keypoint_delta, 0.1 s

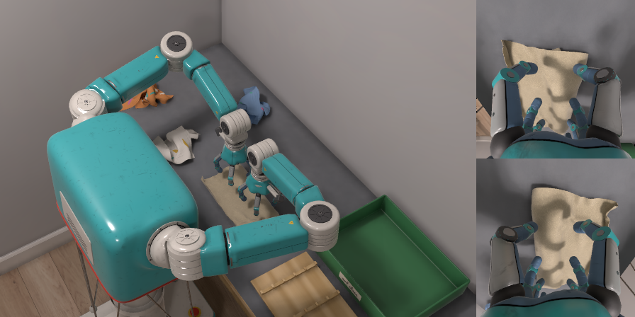R 89 1433 1067, -1 100 1, -98 -1 19, 74, tips 0 -43 123, 43 0 123, 0 44 123, -44 0 123. L 15 1432 1176, 0 100 -1, 20 1 98, 73, tips 0 43 123, 44 0 123, 0 -43 123, -44 0 123. Base. Camera 1484, 1 76 65, 100 -2 0

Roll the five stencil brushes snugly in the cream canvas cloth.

R514500516505501501496501502t500499500i500500500m500500500r500500500 L520500509501501505499501496t500500500m500499500r499500500 B500500500
